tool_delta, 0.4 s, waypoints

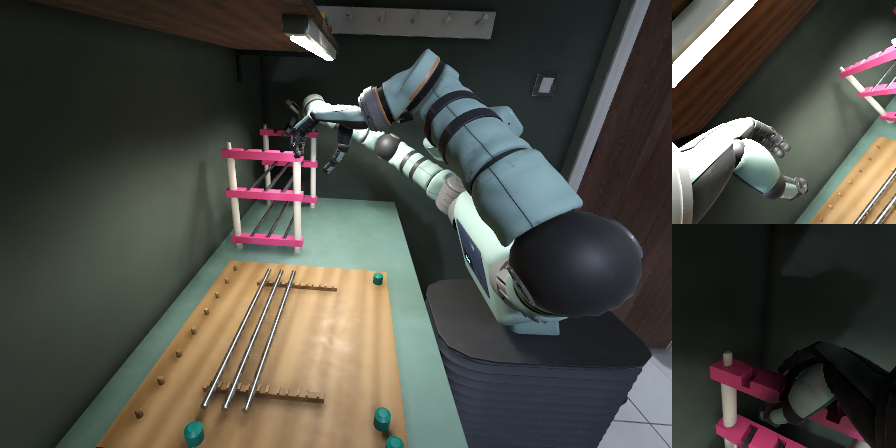R -185 200 1255, -66 73 20, 6 -21 98, 45, tips 12 9 105, 17 68 107, 3 64 107. L -33 126 525, -41 90 10, 88 43 -22, 40, tips 13 -11 105, 17 -64 105, 4 -65 106. Base. Camera 512, 2 42 91, 100 -4 0

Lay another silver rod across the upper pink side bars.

R502501498500500500496t500502500i500496499m501501499 L500500500500500500501t500500500i500499501m500500500 B500500500
